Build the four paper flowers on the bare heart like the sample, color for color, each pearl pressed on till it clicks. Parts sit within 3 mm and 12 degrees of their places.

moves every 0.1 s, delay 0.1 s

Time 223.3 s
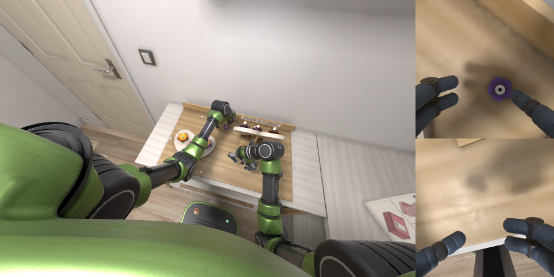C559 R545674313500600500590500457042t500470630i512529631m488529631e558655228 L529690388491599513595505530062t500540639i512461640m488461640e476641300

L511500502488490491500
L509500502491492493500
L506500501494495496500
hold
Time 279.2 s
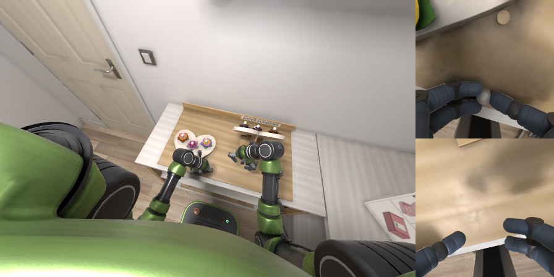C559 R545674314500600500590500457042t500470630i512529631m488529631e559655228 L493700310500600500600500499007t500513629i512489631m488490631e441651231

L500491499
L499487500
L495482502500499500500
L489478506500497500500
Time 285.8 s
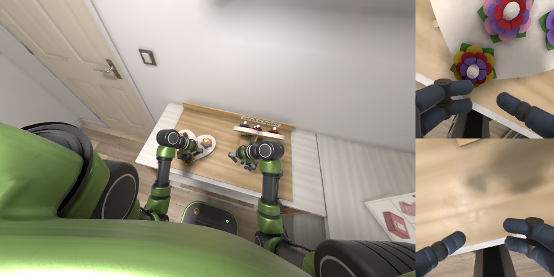C559 R545674314500600500590500457042t500470630i512529631m488529631e559655229 L478681327500600500598500520026t500522629i512479631m488479631e451654243

hold
Rt500496501i500504501m500503501 L505493509500503500500t500504500i500496500m500496500
Rt500492508i500507507m500506507 L511488522500506500500t500513502i500488502m500487502
Rt500492508m500506507 L519486539500511500500t500515509i500483509m500483509
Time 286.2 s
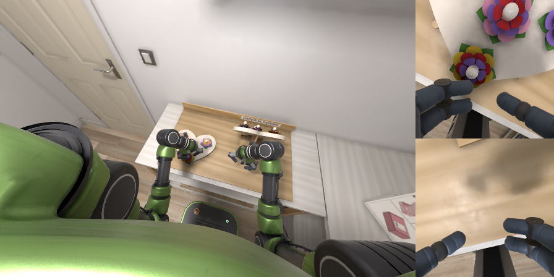C559 R545674314500600500590500457043t500469630i512529631m488530631e559655228 L479681328500600500598500519027t500523629i512478631m488479631e451654244

Rt500494507i500507507m500507507 L524489550500514500500t500512508
Rt500497503 L528491557501516500500t500508506m500492506
L529492559501517500500
L530492558501517500500
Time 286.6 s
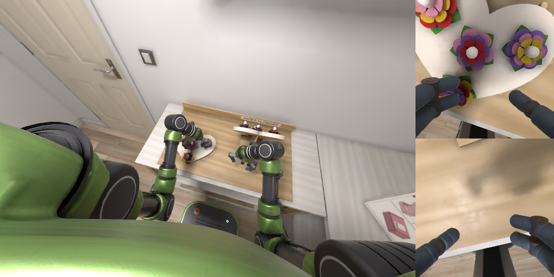C559 R545674314500600500590500457061t500460639i512538640m488539640e559655228 L486677344500600500600500504060t500538638i512462639m488462639e454655265

L530492558500517500500
L530492558500517499500
L529492559501517499500
L529492559501517499500
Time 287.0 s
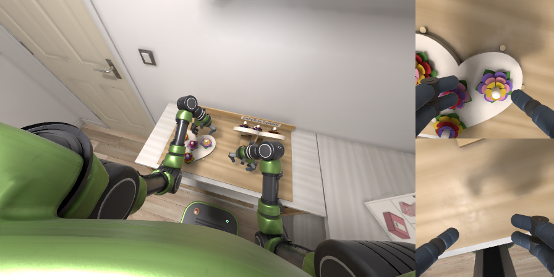C559 R545674314500600500590500457062t500460639i512539640m488539640e559655228 L498674368500600500598500480063t500540639i512461640m488461640e462647295

L528491557501517500500
L525491550500515500500
L520492540501513500500
L512495524
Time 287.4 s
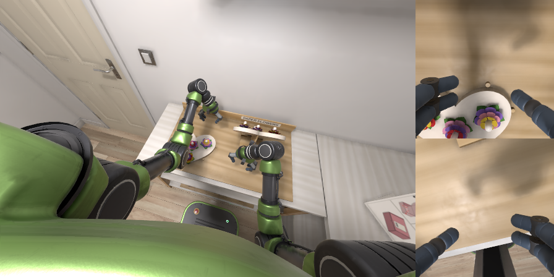C559 R545674313500600500590500457062t500460639i512539640m488539640e559655228 L507672385500600500593500463063t500540639i512461640m488461640e467637311

hold
hold
L499499499500500500500
hold
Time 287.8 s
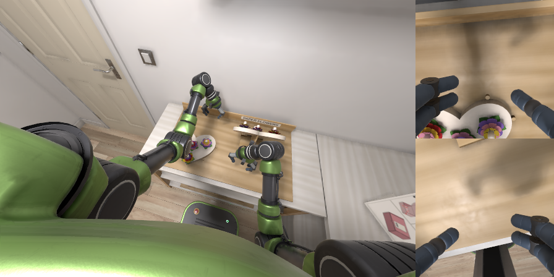C559 R545674313500600500590500457062t500460639i512539640m488539640e558655227 L510670392500600500590500457063t500540639i512461640m488461640e470631317

hold
hold
hold
hold
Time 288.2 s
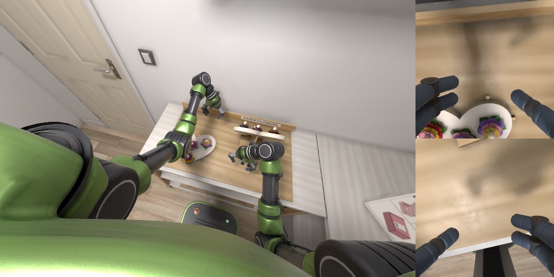C559 R545674313500600500590500457062t500460639i512539640m488539640e559655227 L509670392500600500590500457063t500540639i512461640m488461640e470631318

hold
hold
hold
hold
